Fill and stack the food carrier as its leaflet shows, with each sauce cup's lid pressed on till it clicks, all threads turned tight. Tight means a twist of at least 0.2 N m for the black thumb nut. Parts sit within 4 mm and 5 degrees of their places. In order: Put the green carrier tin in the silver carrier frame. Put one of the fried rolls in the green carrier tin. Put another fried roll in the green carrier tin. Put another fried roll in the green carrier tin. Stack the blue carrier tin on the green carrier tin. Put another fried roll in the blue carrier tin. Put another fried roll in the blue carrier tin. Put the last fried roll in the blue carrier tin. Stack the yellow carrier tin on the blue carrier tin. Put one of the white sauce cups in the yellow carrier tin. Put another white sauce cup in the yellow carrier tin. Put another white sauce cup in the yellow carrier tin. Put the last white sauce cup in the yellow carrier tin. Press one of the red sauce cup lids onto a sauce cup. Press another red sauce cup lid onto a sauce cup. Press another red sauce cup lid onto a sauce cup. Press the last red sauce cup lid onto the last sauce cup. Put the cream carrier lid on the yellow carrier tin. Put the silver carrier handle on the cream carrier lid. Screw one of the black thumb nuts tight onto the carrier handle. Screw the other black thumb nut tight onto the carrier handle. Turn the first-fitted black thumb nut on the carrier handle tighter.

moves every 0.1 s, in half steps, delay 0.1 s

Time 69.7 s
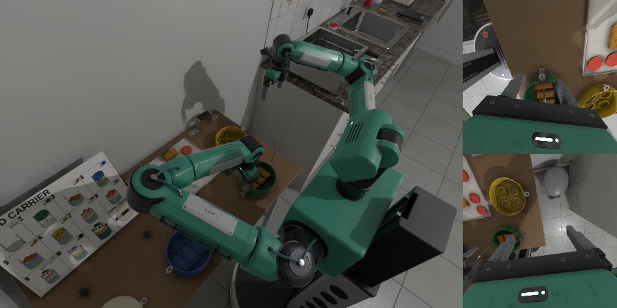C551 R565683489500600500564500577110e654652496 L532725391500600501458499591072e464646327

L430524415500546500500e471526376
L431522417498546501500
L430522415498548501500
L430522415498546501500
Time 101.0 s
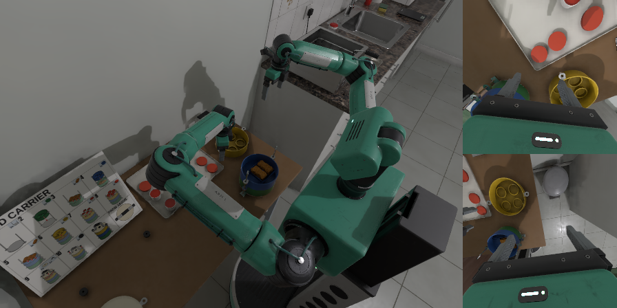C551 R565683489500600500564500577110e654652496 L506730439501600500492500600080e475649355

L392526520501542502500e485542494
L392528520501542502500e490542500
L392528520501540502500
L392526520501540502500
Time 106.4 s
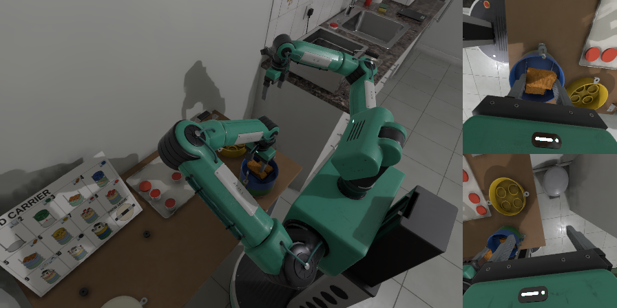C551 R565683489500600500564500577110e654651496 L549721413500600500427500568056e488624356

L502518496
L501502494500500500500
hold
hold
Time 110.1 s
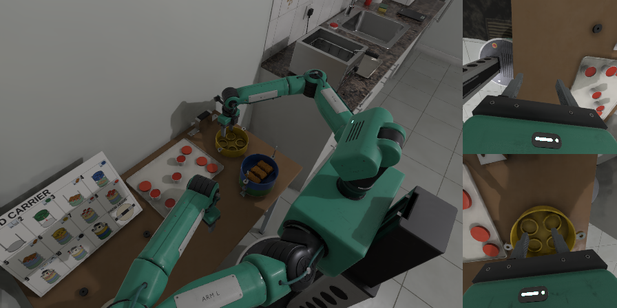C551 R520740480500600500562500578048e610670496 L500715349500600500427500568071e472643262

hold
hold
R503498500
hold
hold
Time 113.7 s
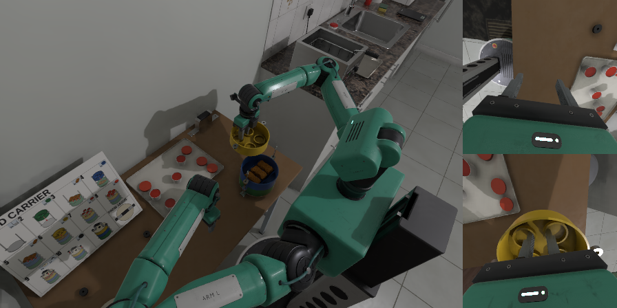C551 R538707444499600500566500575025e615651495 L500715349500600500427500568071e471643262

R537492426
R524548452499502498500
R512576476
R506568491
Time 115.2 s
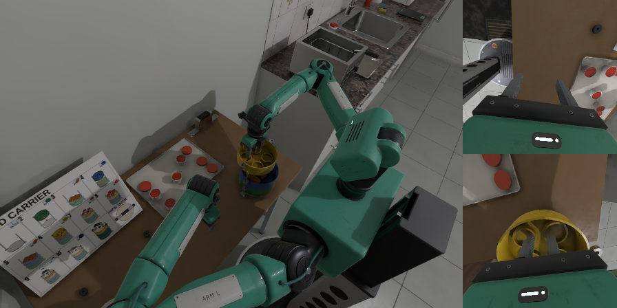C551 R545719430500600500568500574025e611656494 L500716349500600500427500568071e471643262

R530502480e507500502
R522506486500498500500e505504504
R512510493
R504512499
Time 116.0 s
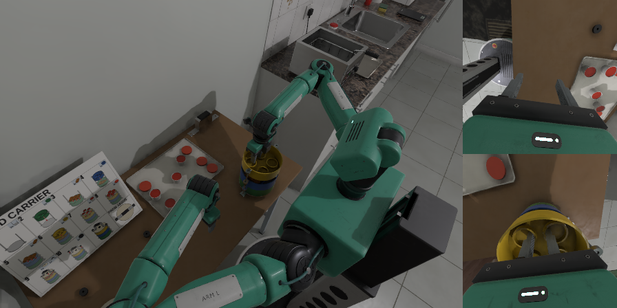C551 R550722426500600500567500574025e612657495 L500716349500600500427500568071e471643262

R503514500
R503528500
R504528499
R502520499
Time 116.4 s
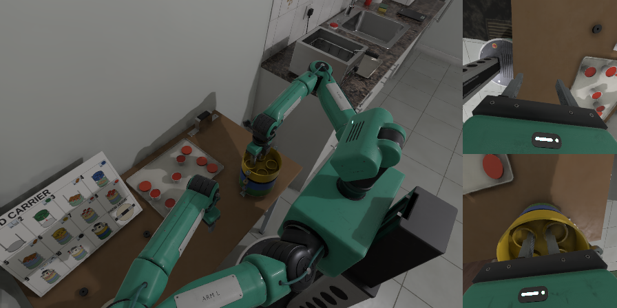C551 R550727426500600500567500574025e611660495 L500716349500600500427500568071e471643262

hold
R502500499
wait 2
R503498500
R503500500
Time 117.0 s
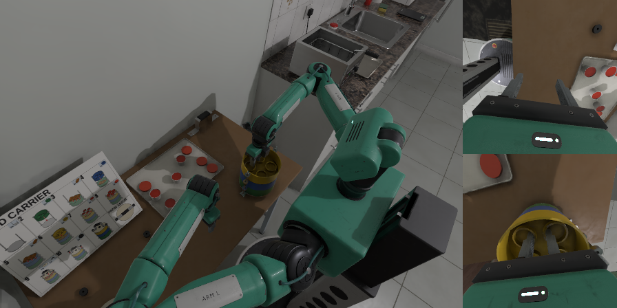C551 R550728426500600500567500574025e611661495 L500716349500600500427500568071e471643262

hold
hold
hold
R502500499
hold
hold
R502498499
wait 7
R503498500500500500533
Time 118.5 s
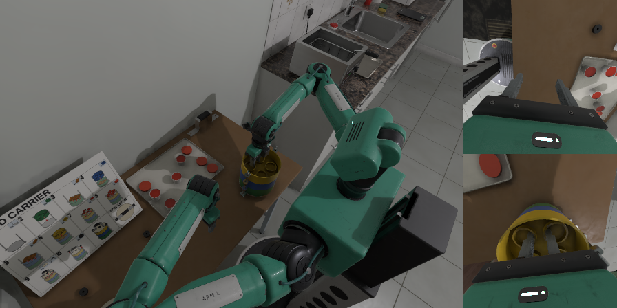C551 R550729426500600500567500574025e611662495 L500716349500600500427500568071e471643262

hold
hold
hold
R502492499
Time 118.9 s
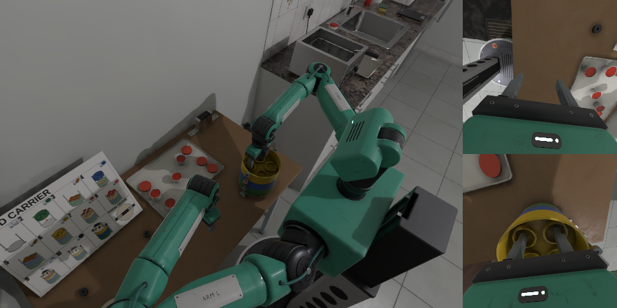C551 R550729426500600500567500574058e611662495 L500716349500600500427500568071e471643262

R502470499
R500442500
R496414501498502501500
R484406502500506500500
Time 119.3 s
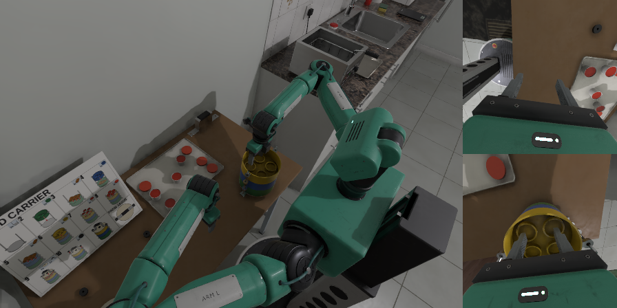C551 R549717426500600500567500574058e612656495 L500716349500600500427500568071e471643262

R449434509500514500500e473462485
R415474514500522500500e451480482
R402514517500528500500
R402540517500528500500
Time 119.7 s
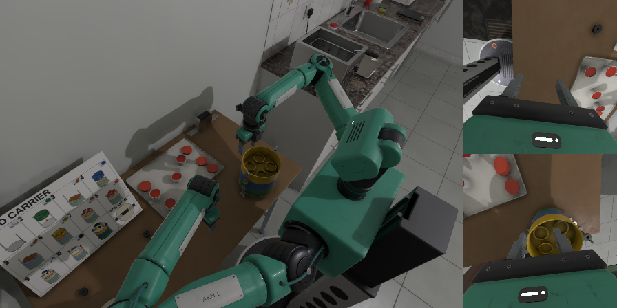C551 R533710429500600500578500563058e603651491 L499716349500600500427500568071e471643262

R402550517500526500500
R405550517501526502500
R405552517501528502500
R403552518500528503500e435528467
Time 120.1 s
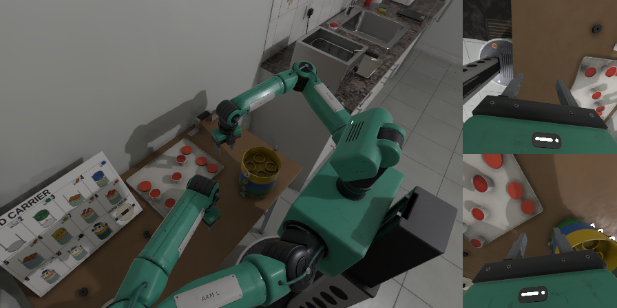C551 R514719432501600500588499548058e591656486 L500716349500600500427500568071e471643262

R402552517500526503500
R405552517501526502500
R403552518501528502500
R403552518501528502500
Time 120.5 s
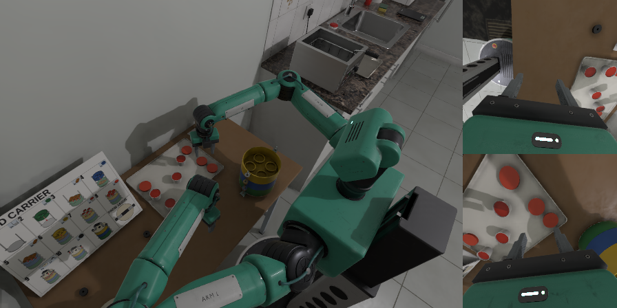C551 R490732436501600499597499526058e573665475 L500716348500600500427500568071e472643262

R405550517502526503500
R411548515502524503500
R430540513500520503500
R452528509500514503500
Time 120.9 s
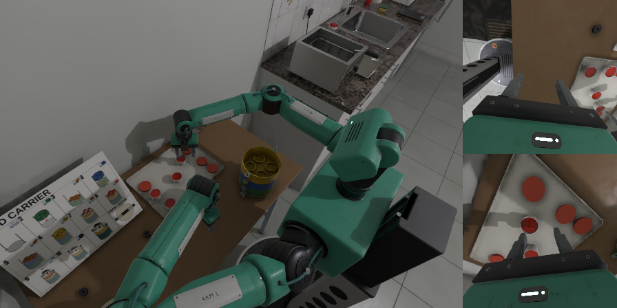C551 R470742440501600499600499508058e560673462 L499716348500600500427500568071e472643262

R476512505
hold
R503498500501502502500
hold
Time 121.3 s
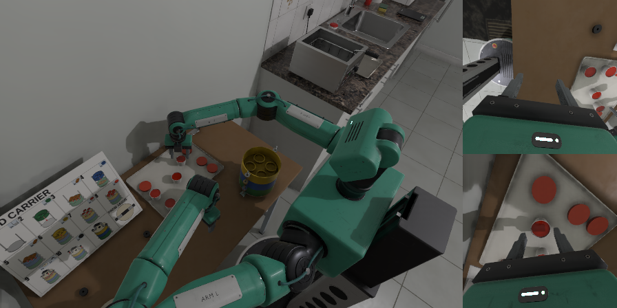C551 R467744440500600500600500505058e557674459 L500715349500600500427500568071e472643262

hold
R504516505
R505530506
R505532506
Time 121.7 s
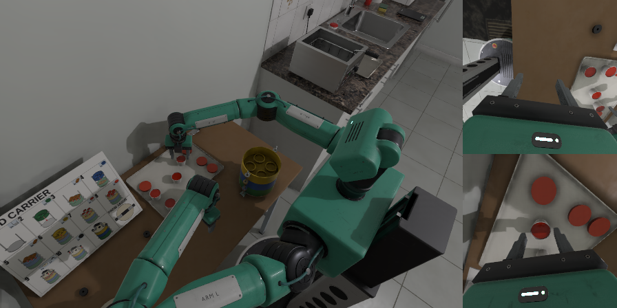C551 R467747441500600500600500505058e557676459 L500716348500600500427500568071e472643262

R504526502
R504516499
hold
hold
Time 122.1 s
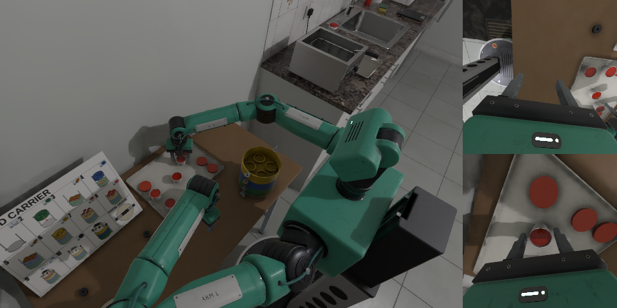C551 R467751441500600500600500505058e557678459 L500716348500600500427500568071e472643262

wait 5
R503496500501500502484
hold
R504498499500500500500
hold
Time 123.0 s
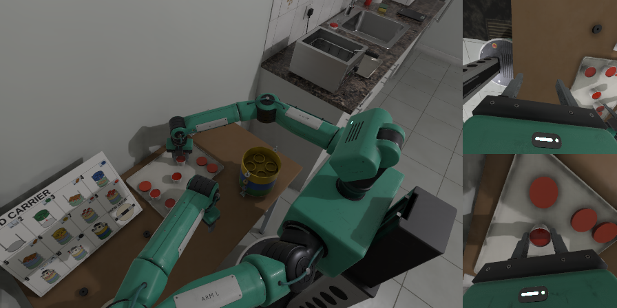C551 R468751441500600500600500505044e558678459 L500716349500600500427500568071e472643262

R503484500
R504458499
R517430499
R539412495
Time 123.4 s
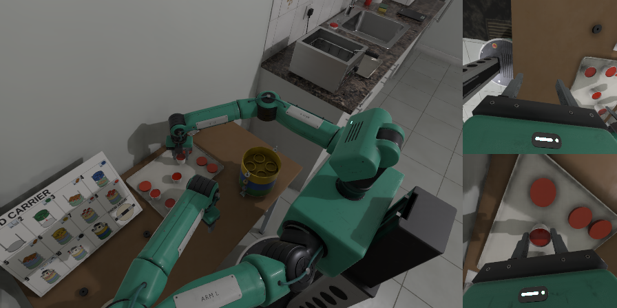C551 R469743441500600500600500505044e559674461 L499716349500600500427500568071e472643262

R565412493
R588428490
R604444491e569458561
R608450490e572458555
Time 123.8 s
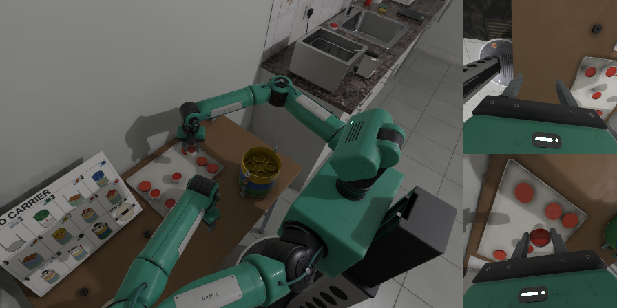C551 R486727439499600501600501505044e572662475 L500715349500600500427500568071e472643262

R610452489
R612454488
R612452488
R612452488
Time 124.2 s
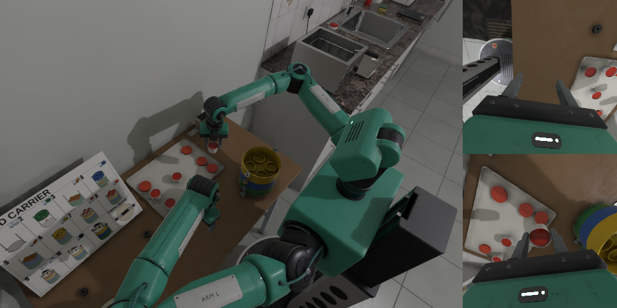C551 R510717437499600501600501505044e590655485 L500716349500600500427500568071e472643261

R612454488
R612454488
R612454488e577476522
R612452488e582470518
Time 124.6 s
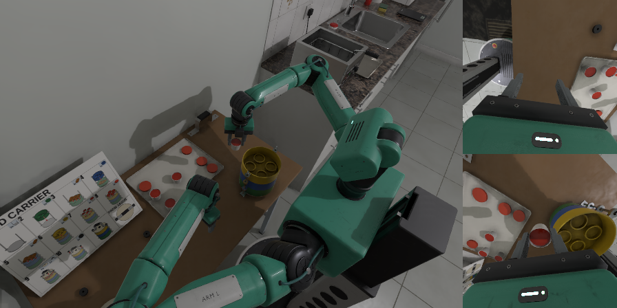C551 R534707435499600501600501505044e607649492 L500716349500600500427500568071e472643262

R607466489
R601492491
R577520492
R541538494
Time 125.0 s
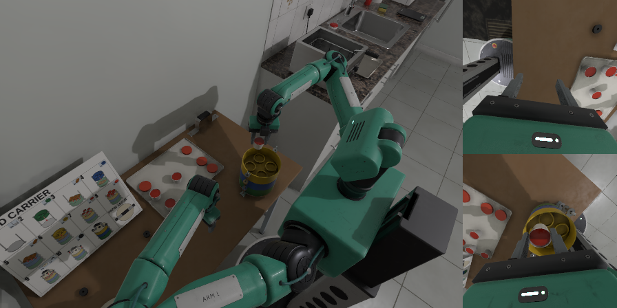C551 R554705433499600500600501505044e623648495 L500715349500600500427500568071e471643262

R514536499
R504518499
hold
hold
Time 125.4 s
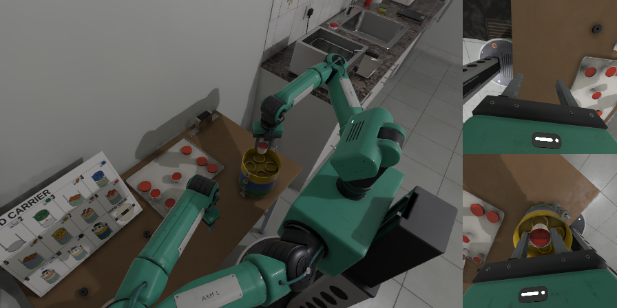C551 R556710433500600500600500505044e624651496 L499716349500600500427500568071e471643262

hold
R502520499
R499544498
R500556497e486526501
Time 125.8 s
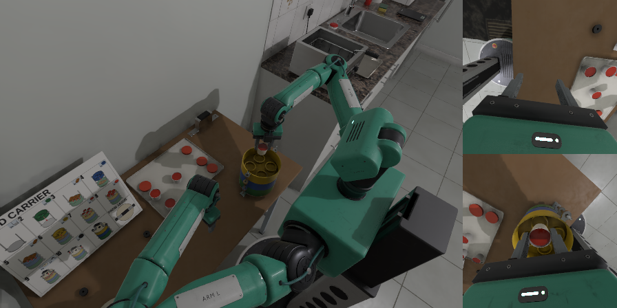C551 R556714432500600500600500505044e623654496 L500715349500600500427500568071e471643262

R502554499e492522503
R503544500
R504530499500500500500
R504514499
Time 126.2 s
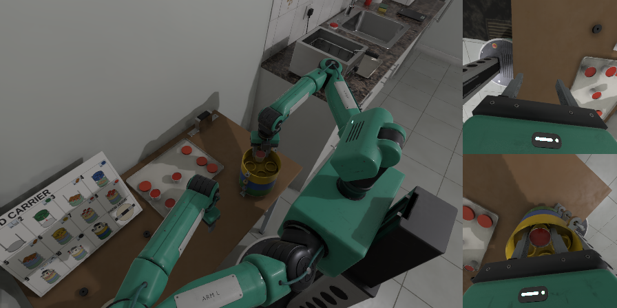C551 R556724433500600500600500505044e621657497 L500715349500600500427500568071e471643262

R502502499
hold
hold
R502498499
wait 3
R503500500500500500513
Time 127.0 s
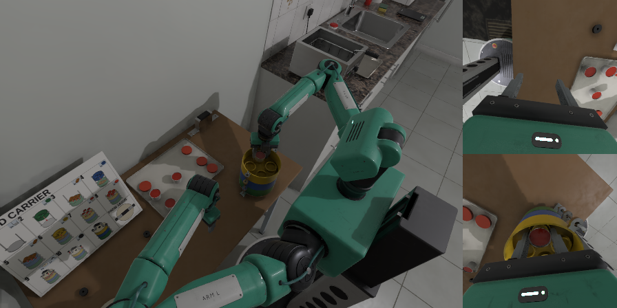C551 R556725432500600500600500505044e621658497 L500716349500600500427500568071e471643262

hold
hold
hold
R502486499
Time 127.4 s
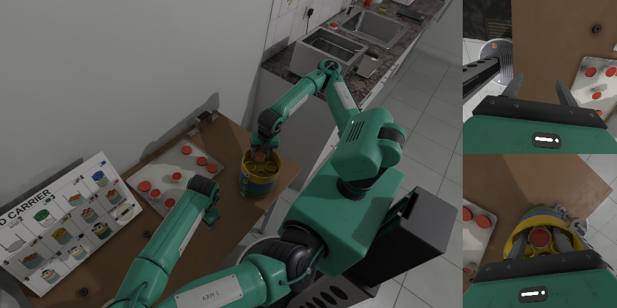C551 R556725432500600500600500505057e621658497 L500715349500600500427500568071e471643262

R502458499
R490434497
R464424492
R435436487e439464479
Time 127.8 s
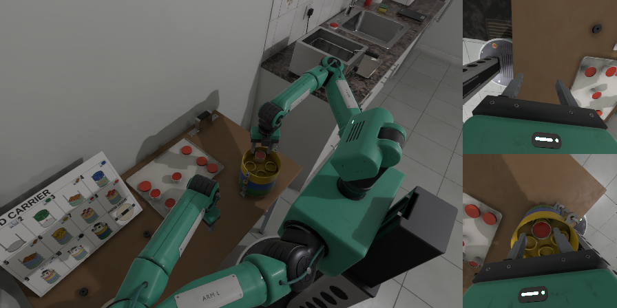C551 R552712432500600500600500505057e619652496 L500715349500600500427500568071e471643262

R407474483e411480472
R391508480e399498469
R389526479e399512466
R390528481e402516461
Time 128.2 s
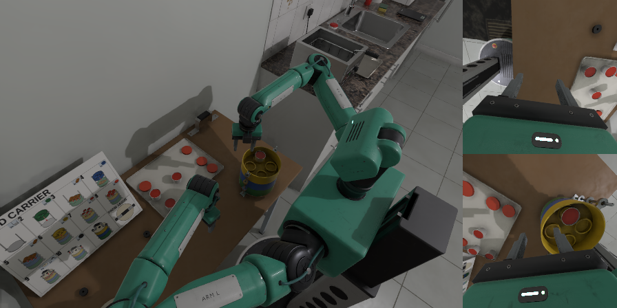C551 R529712428501600500600499505057e598650489 L499716349500600500427500568071e471643262

R393528481
R390530481
R391530480
R390530481
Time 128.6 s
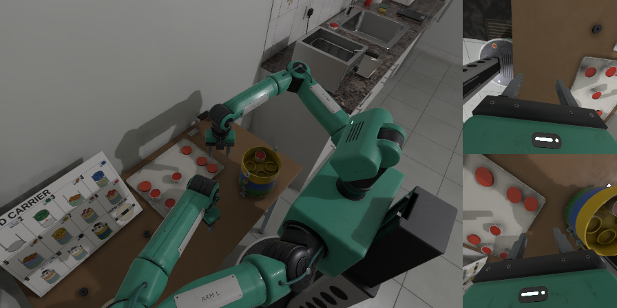C551 R505718423501600500600499505057e579655478 L500716349500600500427500568071e472643262

R390530481
R391530482
R394534483
R402546484
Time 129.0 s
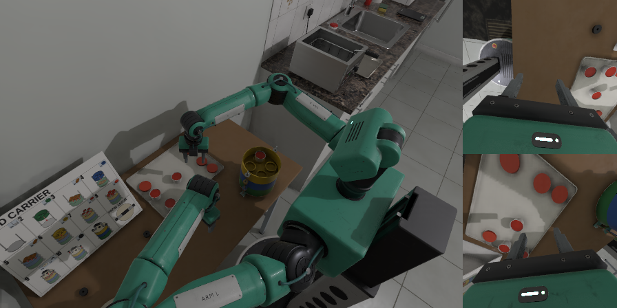C551 R480725419501600500600499505057e561661463 L500716348500600500427500568071e471643262

R420570488
R444582492
R470574497
R490552500
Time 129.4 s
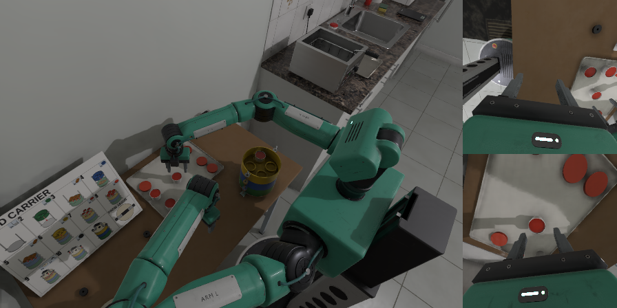C551 R466740416501600500600499505057e552672451 L499716348500600500427500568071e471643262

R501526502
hold
R503500500
hold
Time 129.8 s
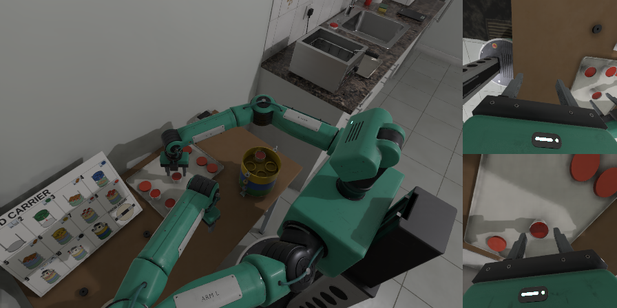C551 R466744416500600500600500505057e552674450 L500715349500600500427500568071e471643262

R503504500
R501518502
R500530503
R500530503
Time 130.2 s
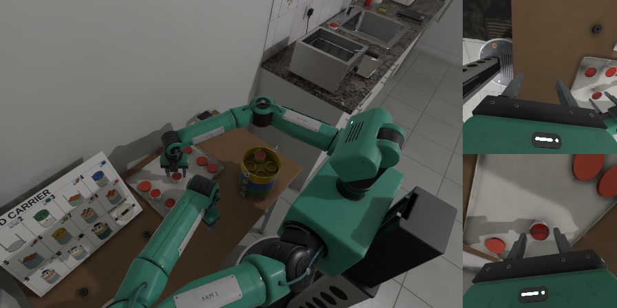C551 R466748416500600500600500505057e551676450 L500716348500600500427500568071e471643262

R503522500
R504510499
hold
hold
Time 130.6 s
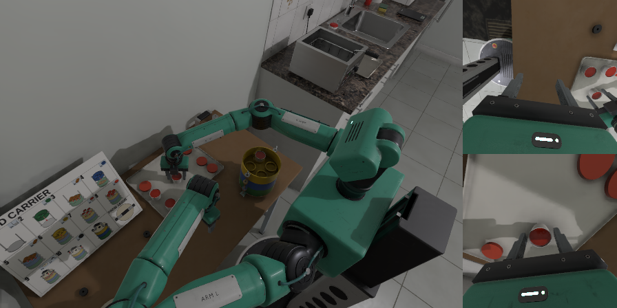C551 R466751417500600500600500505057e551678449 L500716348500600500427500568071e471643262

R503496500500500500484
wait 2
R503498500
R503496500
R503478500
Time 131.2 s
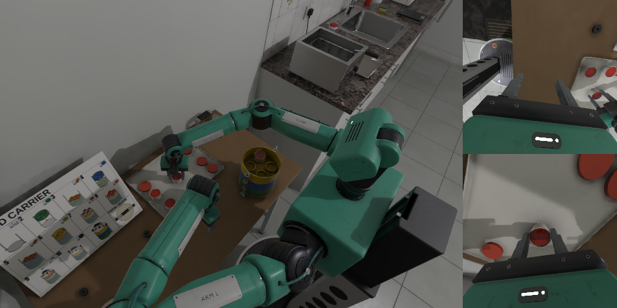C551 R466751417500600500600500505044e551678449 L500716349500600500427500568071e471643262

R504452499
R517424499
R533408497
R555408496e532440541
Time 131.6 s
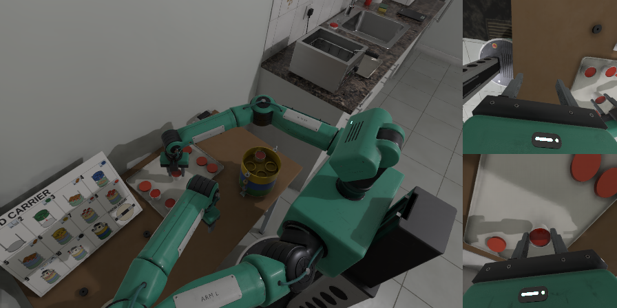C551 R468739417500600500600500505044e554669454 L499716348500600500427500568071e471643262

R576422495e540444550
R594436491
R604448491
R607454492
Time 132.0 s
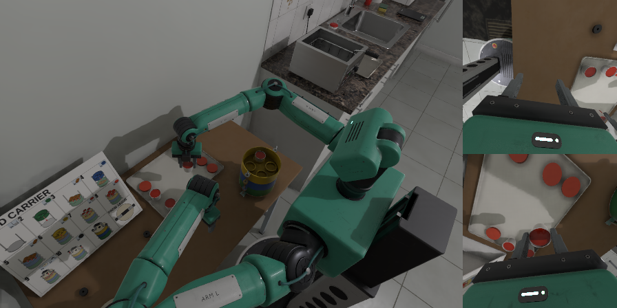C551 R482725415499600501600501505044e561660463 L500716349500600500427500568071e471643262

R607458492
R607458489
R608456490
R607458492
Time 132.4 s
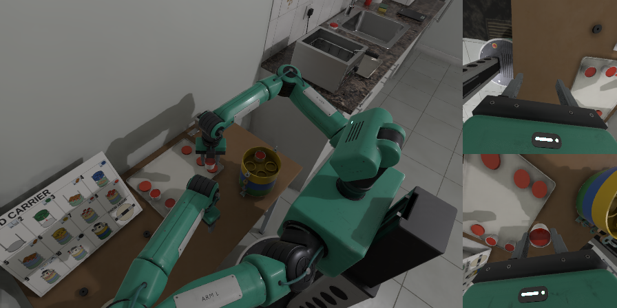C551 R505715413499600500600501505044e575653475 L500716349500600500427500568071e471643262

R606458490e559466531
R608456490
R610456489
R608460490
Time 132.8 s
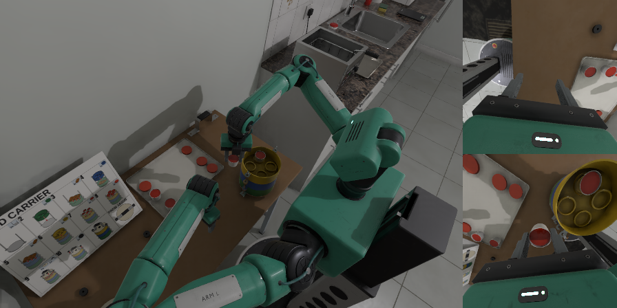C551 R531705411499600500600501505044e591644483 L500716348500600500427500568071e471643262

R608466490
R597498492
R578534493e535512519
R549550495e515522513
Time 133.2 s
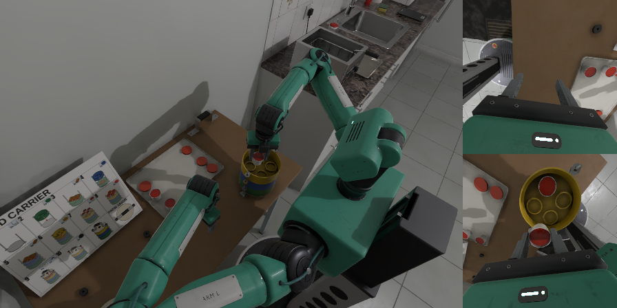C551 R552702410499600500600501505044e602643488 L500715348500600500427500568071e471643262

R522548499e502526509
R507530500
R504510499
hold
